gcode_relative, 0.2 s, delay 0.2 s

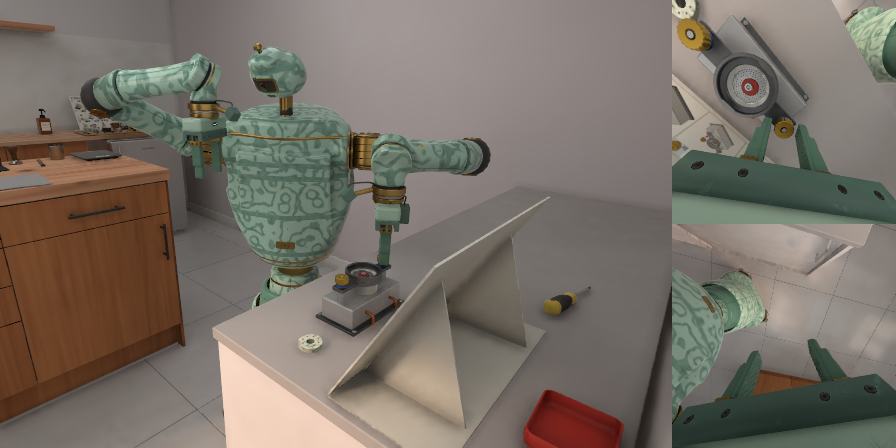R 386 -131 249, -1 0 -100, 99 -17 -1, 65. L 500 287 104, 1 -1 -100, -100 0 -1, 34. Base. Camera 1313 250 447, -94 -8 -32, -9 100 2

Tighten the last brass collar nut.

T2 G91 G1 X0.0 Y-0.1 Z0.0 A0.2 B0.4 C25.2 S34.3
